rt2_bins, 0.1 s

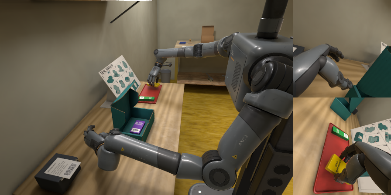R 560 -551 934, 11 -5 -99, 39 92 0, 47, tips 17 13 124, 26 76 125, 6 77 125, -15 71 120. L 682 148 993, 13 -90 -41, -98 -6 -19, 75, tips 17 -1 124, 28 -92 125, 6 -92 124, -17 -93 121. Base. Camera 317 685 1506, 22 -85 -49, -97 -22 -4

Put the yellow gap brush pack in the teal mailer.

0 127 136 135 128 128 124 170 128 128 128 128 128 128 128 128 128 128 128 128 128 128 128 128 128 128 56 128 128 128 128 128 128 128 128 128 128 128 128 128 128 128
